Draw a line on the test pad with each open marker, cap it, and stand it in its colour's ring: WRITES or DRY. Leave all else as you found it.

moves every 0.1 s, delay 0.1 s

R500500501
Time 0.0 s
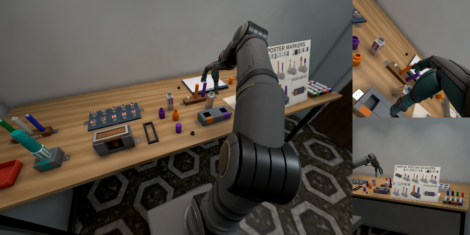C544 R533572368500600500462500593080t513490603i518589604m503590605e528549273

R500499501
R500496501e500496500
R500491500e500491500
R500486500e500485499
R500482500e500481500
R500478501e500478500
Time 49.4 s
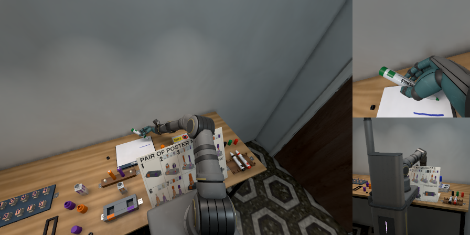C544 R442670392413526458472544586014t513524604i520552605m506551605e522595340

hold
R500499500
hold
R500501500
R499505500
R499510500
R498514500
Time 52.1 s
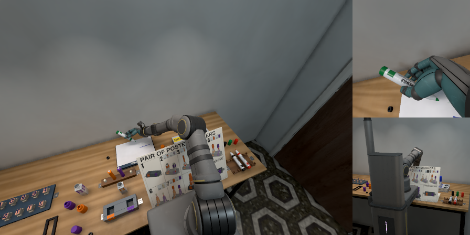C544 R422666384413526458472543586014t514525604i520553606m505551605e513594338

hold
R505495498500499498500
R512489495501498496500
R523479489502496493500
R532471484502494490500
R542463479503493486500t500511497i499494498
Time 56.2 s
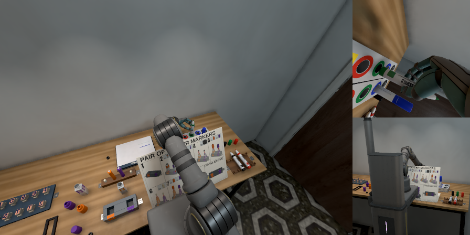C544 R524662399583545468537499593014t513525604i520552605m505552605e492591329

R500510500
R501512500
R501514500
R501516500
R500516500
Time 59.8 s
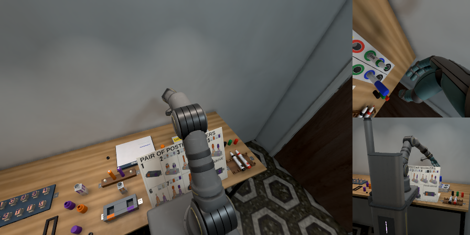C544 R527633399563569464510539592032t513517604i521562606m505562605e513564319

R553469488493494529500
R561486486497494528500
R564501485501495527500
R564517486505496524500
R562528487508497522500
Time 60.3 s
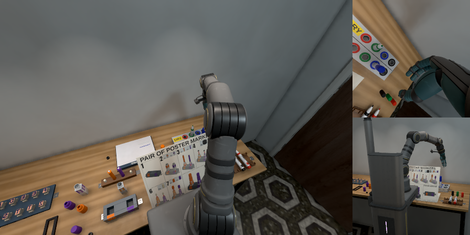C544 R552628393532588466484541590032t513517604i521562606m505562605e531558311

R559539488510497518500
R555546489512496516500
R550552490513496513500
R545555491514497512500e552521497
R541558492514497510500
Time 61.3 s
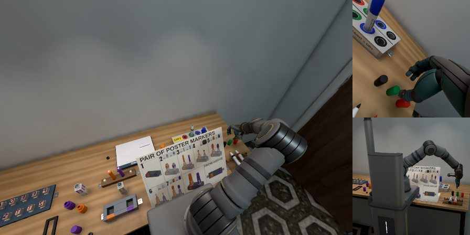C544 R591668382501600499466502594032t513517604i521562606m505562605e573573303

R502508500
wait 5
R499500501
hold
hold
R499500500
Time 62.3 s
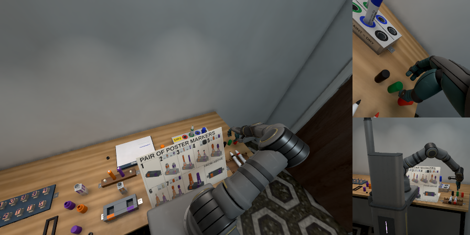C544 R592671382500600500466500594032t513517604i521562606m505562605e577577302

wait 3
R499503501
R499506501500499501500
R499512501
R500516501
R500518501
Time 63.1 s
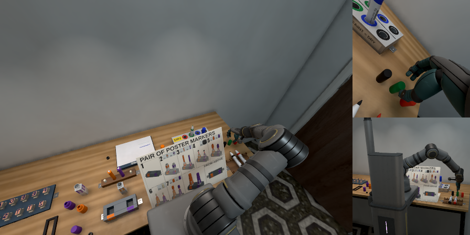C544 R592675382499600500465499594032t513517604i521562606m505562605e578580303

R500518500
R499514500
R500510500
hold
hold
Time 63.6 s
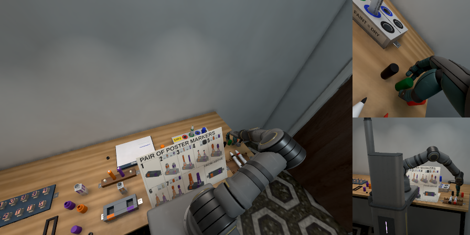C544 R592681382499600500465499594032t513517604i521562606m505562605e580584304

hold
Rt500503500i499495499m500498500
Rt500505500i499493499m500496500
Rm500496500
Rt500504500i500496500m500496500
Rt500504500i500496500m500496500
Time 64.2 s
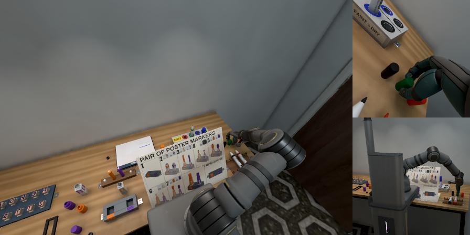C544 R592681382499600500465499594022t513522604i520555605m505558605e580584304

Rt500504500m500496500
Rt500504500i500496500m500496500
Rt500499500i500501500m500496500
Rm500496500
Rm500496500
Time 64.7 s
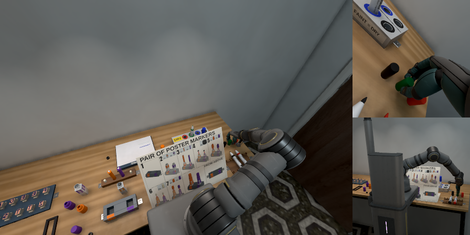C544 R592681382499600500465499594018t513523605i520554605m505552605e580584304

Rt500501500m500499500
Rt501508498i500497499m500499499
Rt501511497i500495499m500498498
hold
Rt500509498i499495499m500496498
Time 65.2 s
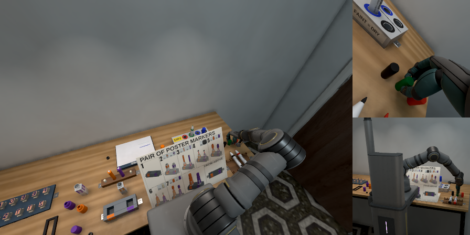C544 R592681382499600500465499594014t513526604i520553605m505551605e580584304

R499497500t500510497i499494498m500495498
R499494501t501511497i499493498m500494498
R498488502499500500500
R495483504499501500500
R487477509497503500500
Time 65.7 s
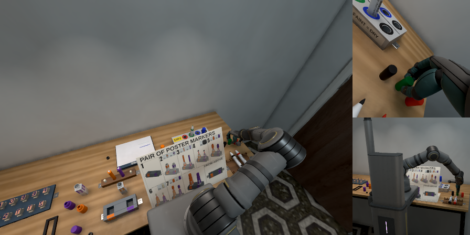C544 R592677383500600500465500594013t513526604i521553605m506551605e578581304

R478473515496506500500
R465470523494509501500
R457469527494512501500
R449467528495513500500
R445466526496513499500
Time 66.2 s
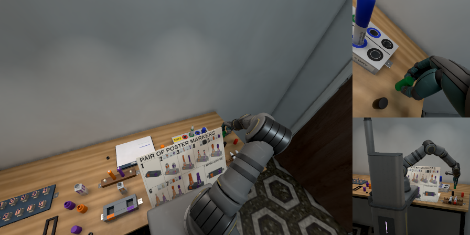C544 R577665391498600492479507597013t513526604i521553605m506551605e564571310

R441465521498513499500
R439465515500513499500
R438466507502512499500
R437467501504511498500t502513496i498493498
R439471495505510499500t502514496i498492498m499494498
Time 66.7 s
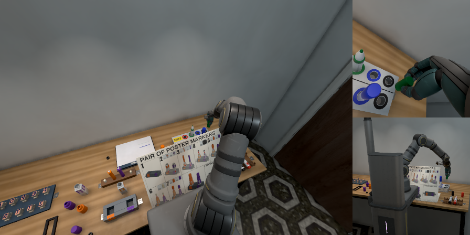C544 R549652402498600493497507600013t513526604i521553605m506550605e540563316

R441475492505509499500t502516495i498491497m499493497
R451483491504507499500t502517495
R462491493503505499500t502517494i498490496m500492496
R476498496t501512497i499492498m500495498
R487503498
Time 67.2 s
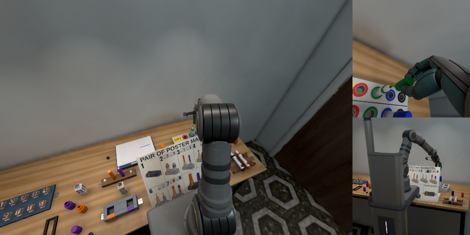C544 R526643399500600500509500600013t513526604i520553605m505550604e521555307

hold
hold
R500500500500500500500
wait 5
R501500501
hold
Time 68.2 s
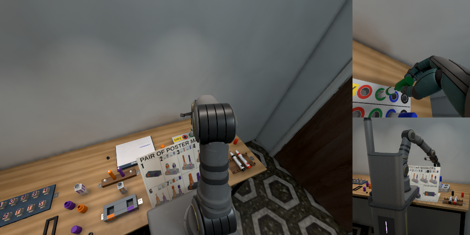C544 R525644399500600500509500600013t513526604i520552605m505550605e520555307

hold
hold
R501503499501500502500
R501506498502500503500
R502511498503501503500
R502515498502501503500
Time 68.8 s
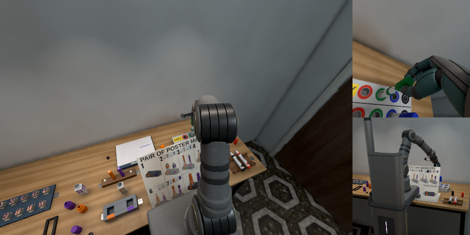C544 R525646399498600501509499600013t513526604i520552605m505550605e522555307

R501518499
R501518500
R500517501
R500516501
R500514501
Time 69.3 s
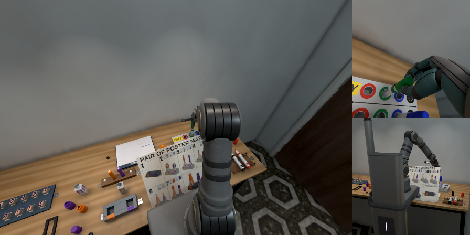C544 R525653398496600503510498599013t513526604i520552605m505550605e524557311

R500513500
R500511500
R500512499t502514496i498491497
R499509499t503516494i498490496m500495498
R499505500t503518494i498489496m500494498
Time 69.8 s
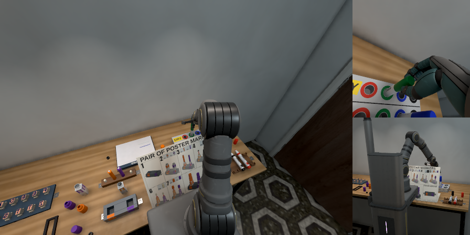C544 R530656393496600503509497600012t512526604i520552605m505549604e531557308

R499497500
R500492500
R500489500m500495498
R500488500t503514495i498490496m500496498
Rt503511497i498491497m500497499
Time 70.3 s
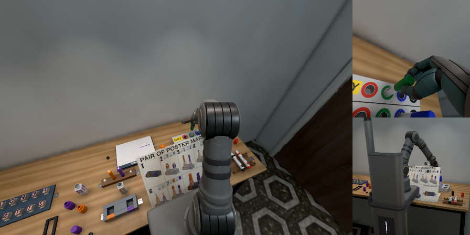C544 R525654398496600503510498599012t512526604i520552605m505549605e524557311

R500496500
hold
Rm500498499
hold
hold
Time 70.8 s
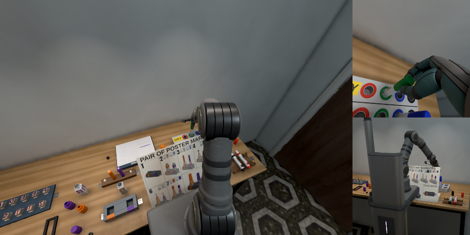C544 R525653398496600503510498599013t513526604i520553605m505549605e524557311

R500502500
R500505500
R500507500t501512496
R500507501
hold
hold
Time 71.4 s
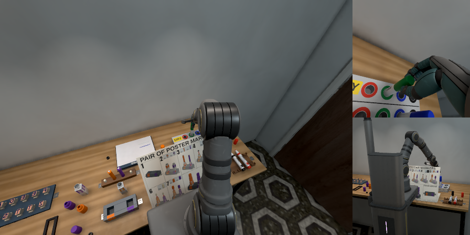C544 R525655398496600503510498599012t513526604i520553605m505549605e524558312

hold
Rt501509498i499493498
Rt500503499i500498499m500499500
R500500500t500499500i500501500m500501500
Rt500499500m500502500
Rt500498500i500502500m500502500
Rt500498500i500502500m500503500
Rt500495500i500505500m500507500
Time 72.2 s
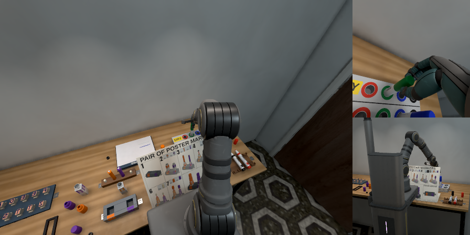C544 R525655398496600503510498599018t512523604i520555605m505552605e524558312

Rt500496500m500507500
hold
hold
R500499500m500502500
R500497500
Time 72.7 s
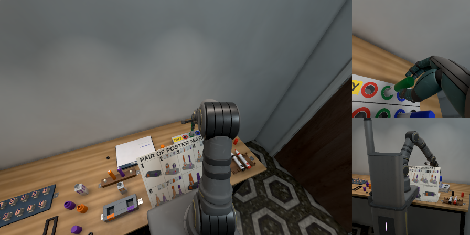C544 R525655398496600503510498599027t512519604i520559605m505559605e524558312

R501494500
R502489500
R506485498498501501500
R515483495495503504500
R528483491492506507500
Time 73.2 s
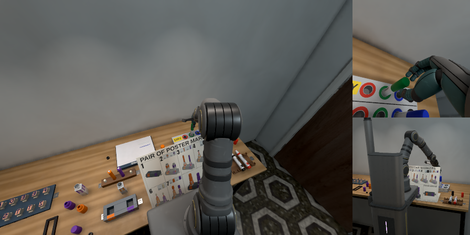C544 R527651398494600501511500599028t512519604i520559605m505560605e525556309

R543488486487510510500
R555493481483514511500
R562500476481518509500
R564505473480520505500
R563511470481522500500
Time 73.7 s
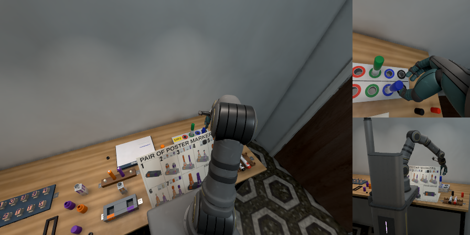C544 R549648388479596481531526592028t512519604i520559605m505560605e532557309

R561516468481523496500
R559520467484525492500
R558523467486525488500
R556526467489525486500
R555529467490524484500
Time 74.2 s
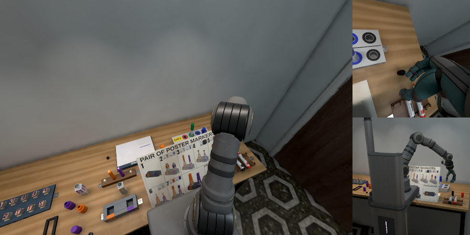C544 R581656368479592466564539567028t512519604i520559605m505560605e539560310

R553531468492523483500
R549531471494521483500
R541529476496518486500
R531526482498513489500
R519520489499508493500
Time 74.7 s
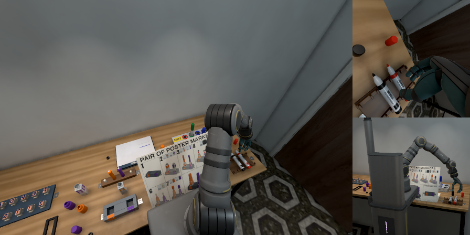C544 R596670361487592463588528539028t512519604i520559605m505560605e533571326

R510514495499504495500
R503507498
hold
hold
hold
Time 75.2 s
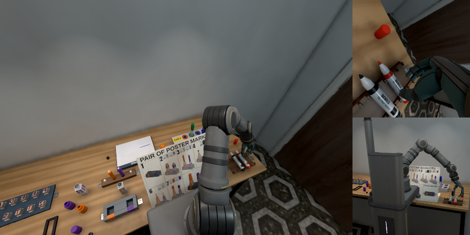C544 R599673359490592463590524535028t512519604i520559605m505560605e532574329

R500500501
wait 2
R500502500
R499505499
R499510498500500501500
R499514497
R499516496
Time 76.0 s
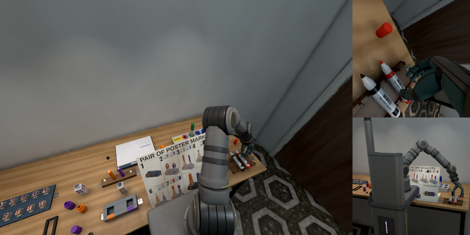C544 R599676359489592463590525535028t512519604i520559605m505560605e533575330

R499516497
R499514497
R499512498
R499509498
R499507499
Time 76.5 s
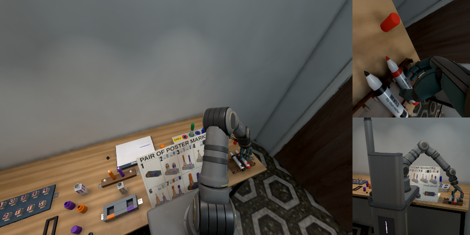C544 R598683358489592463590525535028t512519604i520559605m505560605e533578331

hold
R500501500
R500500500
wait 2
Rt500505500i500495500m500496500
hold
Rt500505500i500495500
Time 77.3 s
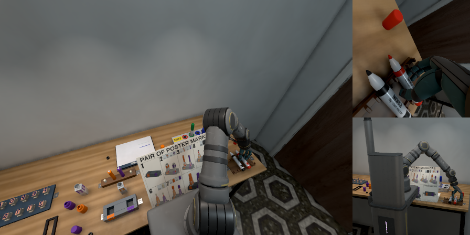C544 R598684357489592463590525535024t512521604i520557605m505558605e534579332

Rt500504500i500495500m500496500
Rt500499500i500495500m500496500
Ri500495500m500496501
Ri500500499m500496501
Ri500501500m500495500
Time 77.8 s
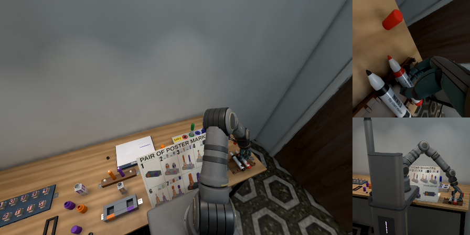C544 R598684357489592463590525535018t512522605i520551606m505553605e534579332

Rt500502500i500498500m500499500
Rt501506499i499495500m500498499
Rt501511497i499493498m500496497
Rt501512497i499493498m500494497
R500499500i499494498
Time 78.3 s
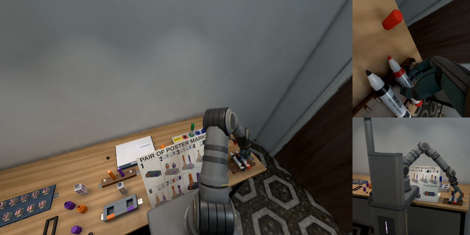C544 R598684357489592463590525535016t512523604i520551606m505552606e534579332

R500496500t501512497i499494498
R499492500500501500500
R498488501
R493482503500503502500
R486476506500506504500
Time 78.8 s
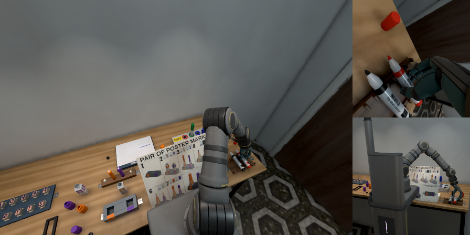C544 R598681358489592463591525535015t512523604i520550605m506551605e533577330

R474469511499512506500
R463465517499517509500
R453462521498522511500
R447460523498524513500
R442460524497526514500
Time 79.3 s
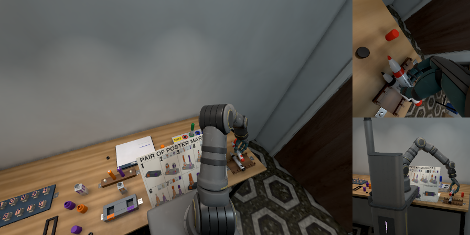C544 R583667364470590467592536514015t512523604i520550605m506551605e527570326

R440462524497526515500
R437466523497527516500
R435469522497527517500
R433473521496527517500
R432476521495527518500
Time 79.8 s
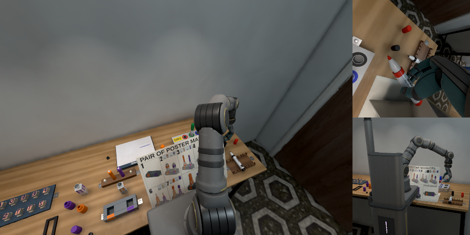C544 R555651374441578482580555477015t512523604i520550605m506551605e524568324

R431480520495527518500
R430484519495527519500
R428489518494527519500
R427494517493527519500
R425498516493526519500
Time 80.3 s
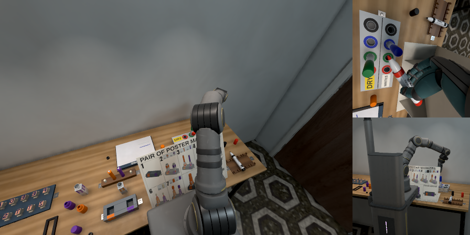C544 R524643383419559505547570445015t512523604i520550605m506551605e521569325

R425502514492526519500
R425507513492526518500
R425512512491526518500
R425517512490526518500
R426521511490525518500e482510506
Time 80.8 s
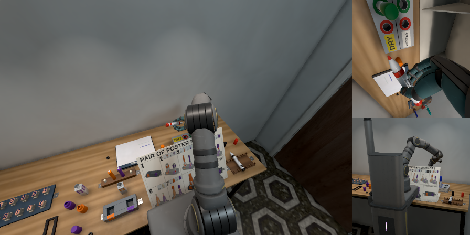C544 R494643389413540530507569428015t512523604i520550605m506551605e517569325

R427525511489525517500
R428529510489524515500
R430532509488523514500
R434535508488522514500
R442535506489520512500
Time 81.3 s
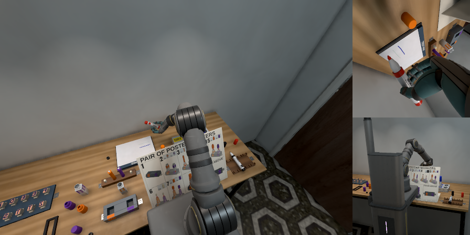C544 R462654395420526555465553423015t512523604i520550605m506551605e509576328

R453533505491517510500
R467527503494512506500
R481520502496507504500
R492512501
hold
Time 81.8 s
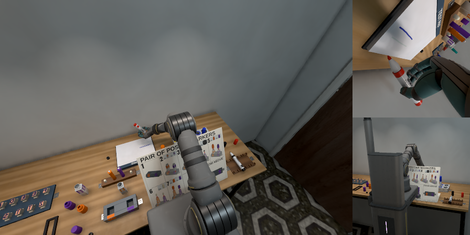C544 R443667397431523568441537428015t512523604i520550605m506551605e504587333

R500502501500501500500
hold
hold
hold
R500503499
R500507498
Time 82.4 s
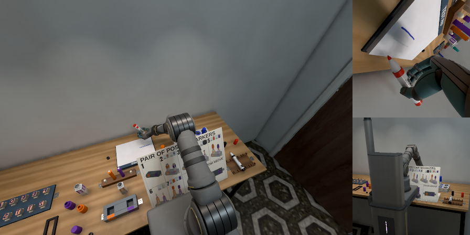C544 R442668397432523569440537429015t512523604i520550605m506551605e503587333

R499512497
R498515497
R495513497
R492509496
R486505494
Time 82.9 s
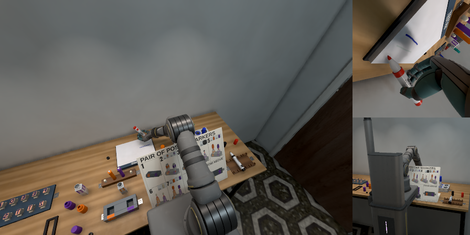C544 R441673396432523569440537429015t512523604i520550605m506551605e503591334

R482502492e489502496
R479500492
R479500491
R479500492t503512497m499494498
R479500492
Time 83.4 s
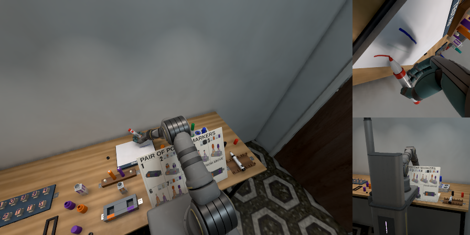C544 R433674393432523569440537429014t511523604i520549605m506551605e498591332

R478499491
R479499491
R482495493
R486490495
R491481497
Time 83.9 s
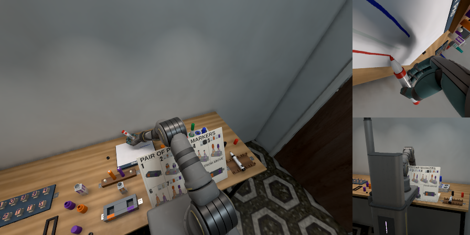C544 R424674389432523569440537429014t512523604i520549605m505551605e495591331

R497476498
R500476499
R501481500
R501489501
hold
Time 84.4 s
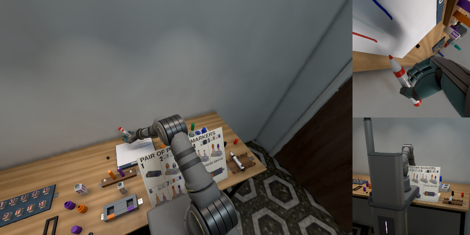C544 R422665389432523569440537429015t513523604i520550605m505551605e496585328

hold
hold
R502499499501502498500
R505499498502505495500
R510499496504509491500
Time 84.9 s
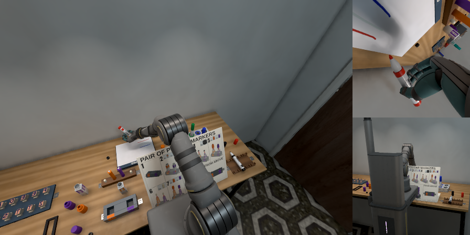C544 R423664389434524571439539430015t513523604i520550605m505551605e496583327

R515499494505513487500
R520500493506517483500e493472475
R525499493506519479500e490472470
R531499493505518475500
R536498494504516473500
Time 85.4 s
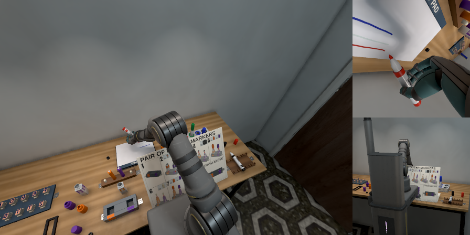C544 R432664386460531586438560449015t513523604i520550605m505551605e493572317

R541497495501513471500
R545497497499511470500
R548495499497509469500
R550494501497508469500e535493514
R550493502495505469500e529496512
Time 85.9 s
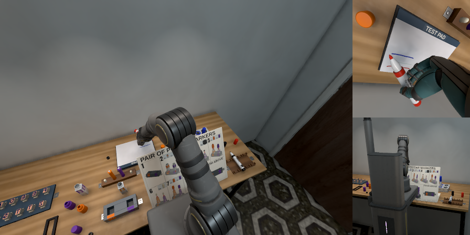C544 R453664385491543590464583457015t513523604i520550605m505551605e503565316

R550494501493503469500
R550494500491501468500
R550494500490501468500
R549494500489500469500
R548495501488500469500
